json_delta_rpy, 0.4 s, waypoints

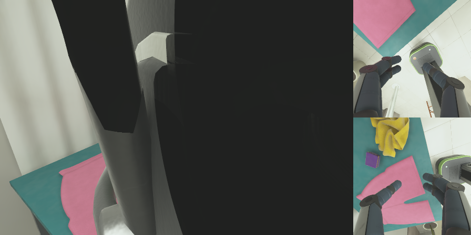R 623 -408 245, 0 0 -100, -99 12 0, 44, tips 0 -31 145, 12 30 147, -12 30 147. L 441 2 245, 0 0 -100, -61 -80 0, 45, tips 0 31 145, 12 -30 147, -12 -30 147. Base. Camera 165 249 473, 67 -67 -33, -72 -70 -4

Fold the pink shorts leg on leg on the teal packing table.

{"right": {"position": {"x": 0.6, "y": -2.4, "z": -1.4}, "rotation": {"roll": 0.1, "pitch": 0.1, "yaw": 0.0}, "thumb": {"thumb_x": 0.0, "thumb_y": -0.3, "thumb_z": 0.0}, "index": {"index_x": 0.0, "index_y": -0.3, "index_z": 0.1}, "middle": {"middle_x": 0.0, "middle_y": -0.3, "middle_z": 0.1}}, "left": {"position": {"x": 1.2, "y": -2.7, "z": -0.4}, "rotation": {"roll": 0.2, "pitch": 0.1, "yaw": 0.0}, "grip": 0.36, "thumb": {"thumb_x": 0.0, "thumb_y": 0.3, "thumb_z": 0.0}, "index": {"index_x": 0.0, "index_y": 0.3, "index_z": 0.3}, "middle": {"middle_x": 0.0, "middle_y": 0.3, "middle_z": 0.3}}, "base": {"forward": 27.5, "left": -48.9, "turn_left": 8.0}}
